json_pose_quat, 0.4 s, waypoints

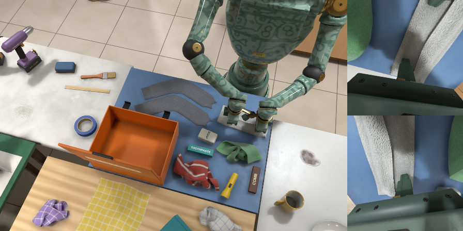R 434 -60 19, -1 0 -100, 100 7 -1, 0. L 445 73 20, 1 0 -100, -100 -7 -1, 0. Base. Camera 1170 -130 1368, -46 -14 -88, -26 97 -2
{"right": {"position": [0.434, -0.060, 0.019], "rotation": [0.003, -0.682, -0.732, 0.003], "gripper": 0.000}, "left": {"position": [0.445, 0.073, 0.020], "rotation": [0.004, -0.733, 0.680, -0.002], "gripper": 0.000}, "base": [0.000, 0.000, 0.000]}

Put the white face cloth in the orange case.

{"right": {"position": [0.435, -0.060, 0.019], "rotation": [0.020, -0.682, -0.731, 0.021]}, "left": {"position": [0.446, 0.073, 0.018], "rotation": [-0.018, -0.733, 0.680, 0.014]}}
